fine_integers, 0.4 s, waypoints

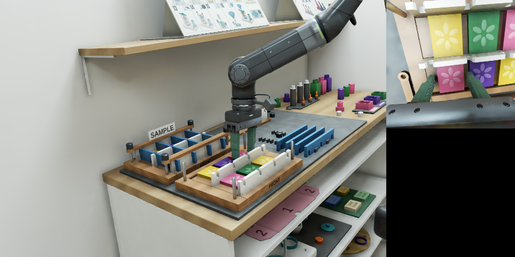R 388 383 51, -4 9 -100, -37 92 10, 62. Base. Camera -386 845 414, 88 -36 -30, -40 -91 -9
38767,38320,5143,5971,-30602,-1469,6159,0,0,0

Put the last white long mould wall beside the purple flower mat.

42074,33731,10418,852,-31024,-1405,3159,-5,5,0
